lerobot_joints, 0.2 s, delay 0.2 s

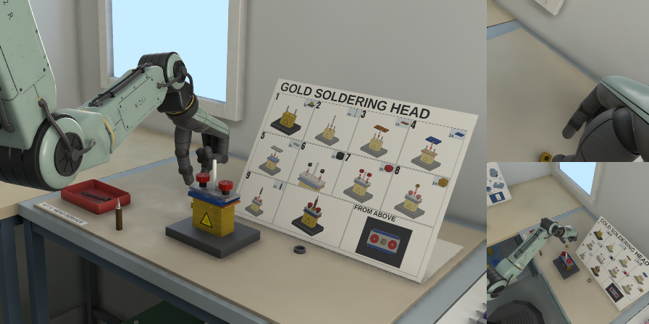R joints -28 13 91 -10 -68 20, 612 272 935, 0 4 -100, 99 17 1, 13, tips 19 33 148, 21 79 150, 8 52 90, -13 49 80. Torso joints 787. Camera -101 -682 1360, 63 71 -32, 76 -65 4
{"j1.pos": -28.4, "j2.pos": 13.3, "j3.pos": 91.2, "j4.pos": -10.3, "j5.pos": -68.4, "j6.pos": 20.0, "grip.pos": 11, "thumb_x.pos": 19.3, "thumb_y.pos": 33.4, "thumb_z.pos": 148.3, "index_x.pos": 20.8, "index_y.pos": 78.8, "index_z.pos": 149.6, "middle_x.pos": 7.8, "middle_y.pos": 52.2, "middle_z.pos": 89.6, "ring_x.pos": -13.4, "ring_y.pos": 48.6, "ring_z.pos": 80.0, "t1.pos": 786.5}

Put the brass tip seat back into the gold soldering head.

{"j1.pos": -28.4, "j2.pos": 12.8, "j3.pos": 90.6, "j4.pos": -10.3, "j5.pos": -67.0, "j6.pos": 20.4, "grip.pos": 11, "thumb_x.pos": 19.4, "thumb_y.pos": 32.7, "thumb_z.pos": 148.5, "index_x.pos": 20.6, "index_y.pos": 79.3, "index_z.pos": 149.7, "middle_x.pos": 7.7, "middle_y.pos": 52.2, "middle_z.pos": 89.6, "ring_x.pos": -13.4, "ring_y.pos": 48.6, "ring_z.pos": 80.1, "t1.pos": 786.5}
